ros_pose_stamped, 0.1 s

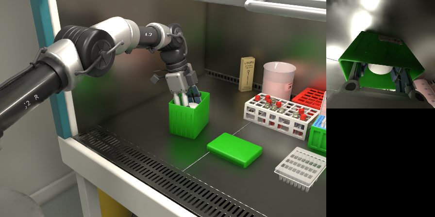R 482 533 49, 28 -7 -96, 49 87 9, 61. Camera 374 -407 562, 1 89 -46, 100 -3 -3
pose: {position: {x: 0.4817, y: 0.5334, z: 0.0485}, orientation: {x: 0.259, y: 0.955, z: 0.005, w: 0.146}}
gripper: {position: 0.0609}

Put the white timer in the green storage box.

pose: {position: {x: 0.4816, y: 0.5331, z: 0.0392}, orientation: {x: 0.259, y: 0.955, z: 0.006, w: 0.146}}
gripper: {position: 0.0528}
